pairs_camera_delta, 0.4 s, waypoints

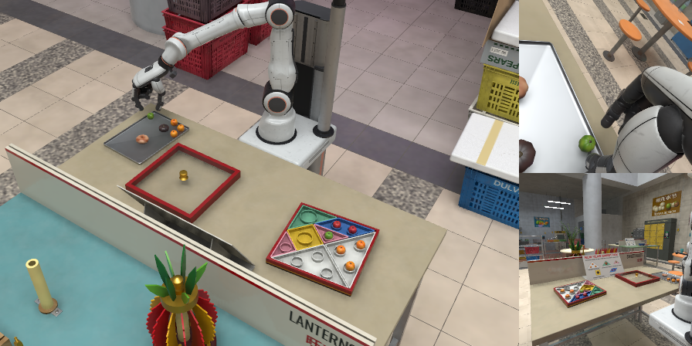R -443 -268 2248, -2 75 66, -100 1 -4, 26, tips 22 33 176, 22 101 178, 9 62 105, -14 57 94, -30 55 84. Base. Camera 1348, 2 -75 -66

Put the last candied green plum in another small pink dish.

position x=+1 y=+1 z=+0 rotation rx=-0.2 ry=-0.1 rz=-0.1 grip=+1 thumb thumb_x=+0 thumb_y=-1 thumb_z=+0 index index_x=+0 index_y=-1 index_z=+0 middle middle_x=+0 middle_y=+0 middle_z=+0 ring ring_x=+0 ring_y=+1 ring_z=+0 little little_x=+0 little_y=+0 little_z=+0 | base forward=+0 left=+0 turn_left=+0.0
